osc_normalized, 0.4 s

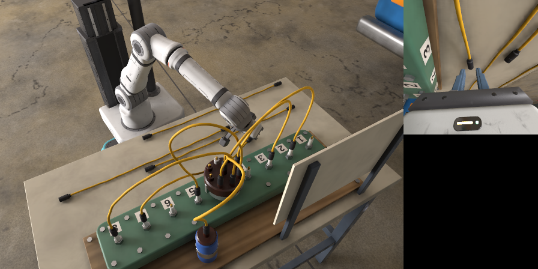R 592 219 42, -12 47 -88, -97 -26 -1, 25. Base. Camera 1095 -310 867, -55 36 -76, 57 82 -3

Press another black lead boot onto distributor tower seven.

[0.004, 0.002, -0.153, -0.012, 0.007, -0.001, 0.55, 0.000, 0.000, 0.000]
